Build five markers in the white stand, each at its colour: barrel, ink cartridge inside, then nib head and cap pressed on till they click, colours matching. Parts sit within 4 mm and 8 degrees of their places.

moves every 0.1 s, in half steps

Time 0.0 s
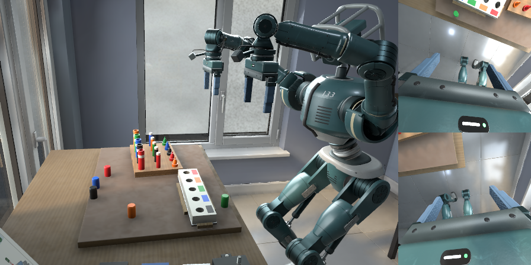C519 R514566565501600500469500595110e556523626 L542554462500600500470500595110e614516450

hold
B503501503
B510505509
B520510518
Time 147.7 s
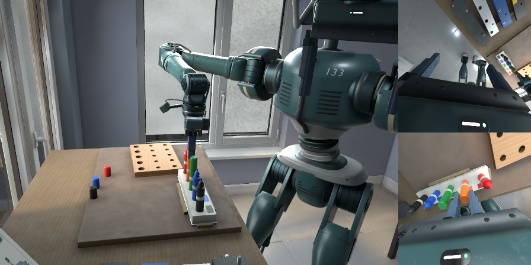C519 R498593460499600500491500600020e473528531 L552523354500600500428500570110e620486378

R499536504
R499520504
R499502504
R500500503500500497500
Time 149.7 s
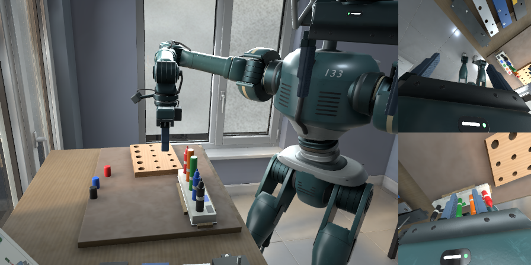C519 R476587455500600500491500600035e474527530 L551524354500600500428500570110e620487378

R397542474
R397544474
R397544474
R397542474
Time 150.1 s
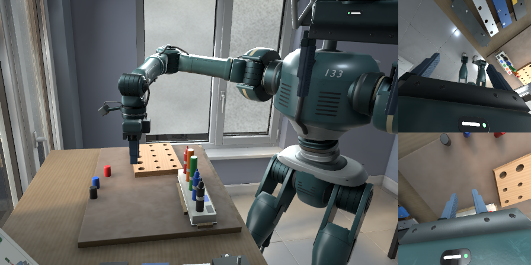C519 R455595449501600500491500600035e472531522 L551523354500600500428500570110e620487378

R398542472
R400542473502500501500
R413544476
R431542479
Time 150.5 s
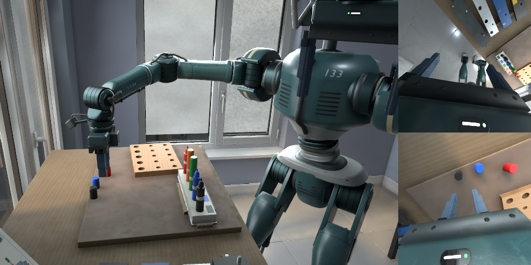C519 R434604444501600500491500600035e472536507 L551524354500600500428500570110e620487378

R458540488
R480534493
R494524498
R498512499
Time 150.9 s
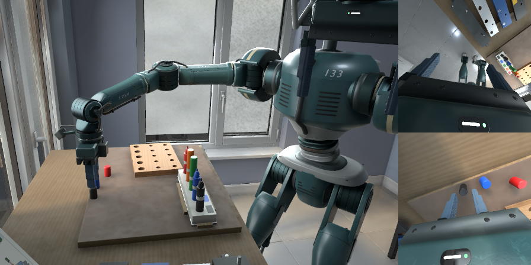C519 R429611442501600500491500600035e473540501 L551523354500600500428500570110e620487378

R500506500
hold
hold
hold
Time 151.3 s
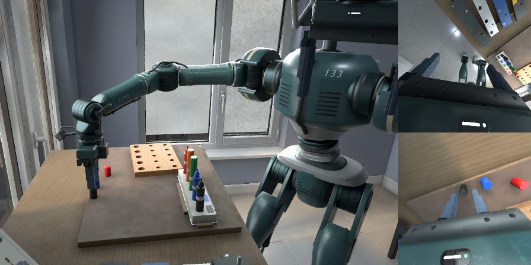C519 R428611442500600500491500600035e473541501 L551524354500600500428500570110e620487378

R500520497
R500538494
R500536497
R498522499
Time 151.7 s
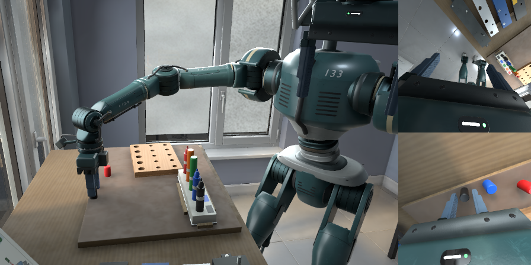C519 R428617442500600500491500600035e473544499 L551524354500600500428500570110e620487378

hold
hold
hold
R500500500500500500479
hold
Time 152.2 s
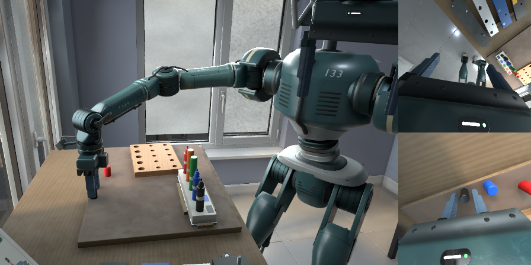C519 R428618442500600500491500600032e473544499 L551524354500600500428500570110e620487378

hold
hold
hold
hold
R507492498500500500492
